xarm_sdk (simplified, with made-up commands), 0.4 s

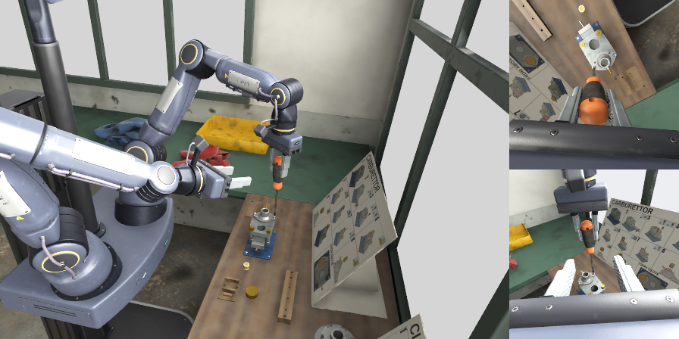R 400 22 313, 55 78 -30, 82 -57 0, 54. L 486 175 259, 0 0 -100, -78 63 0, 33. Base. Camera 564 -691 757, -14 85 -50, 98 20 5
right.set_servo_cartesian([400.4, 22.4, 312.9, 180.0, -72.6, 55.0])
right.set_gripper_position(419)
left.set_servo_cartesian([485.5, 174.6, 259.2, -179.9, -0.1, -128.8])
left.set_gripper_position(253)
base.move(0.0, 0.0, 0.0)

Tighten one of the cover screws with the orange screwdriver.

right.set_servo_cartesian([400.4, 22.4, 312.9, 179.9, -72.5, 55.1])
left.set_servo_cartesian([486.1, 174.8, 252.2, -180.0, -0.1, -111.7])
left.set_gripper_position(0)
